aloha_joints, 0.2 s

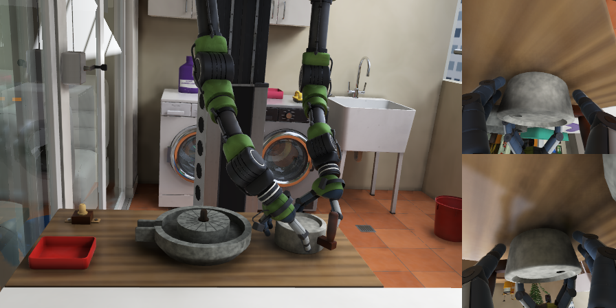R joints 2 19 42 57 -46 131, 538 -111 35, -21 45 -87, -93 -37 3, 110, tips 0 -62 145, 12 60 147, -12 70 146. L joints -26 0 66 -34 -23 -95, 495 -5 37, 19 -47 -86, 93 37 0, 110, tips 0 63 145, 12 -60 147, -12 -68 146. Torso joints 834. Base. Camera 1428 -695 545, -88 40 -27, 40 92 6
[-0.449, 0.004, 1.160, -0.587, -0.397, -1.657, 0.87, 0.000, 0.063, 0.145, 0.012, -0.060, 0.147, -0.012, -0.068, 0.146, 0.038, 0.332, 0.725, 0.991, -0.799, 2.286, 0.88, 0.000, -0.062, 0.145, 0.012, 0.060, 0.147, -0.012, 0.070, 0.146, 0.834, 0.000, 0.000, 0.000]

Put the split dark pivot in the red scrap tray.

[-0.448, 0.002, 1.163, -0.584, -0.397, -1.662, 0.84, 0.000, 0.062, 0.146, 0.012, -0.060, 0.146, -0.012, -0.061, 0.147, 0.038, 0.333, 0.726, 0.989, -0.801, 2.288, 0.84, 0.000, -0.061, 0.145, 0.012, 0.061, 0.147, -0.012, 0.062, 0.147, 0.834, 0.000, 0.000, 0.001]
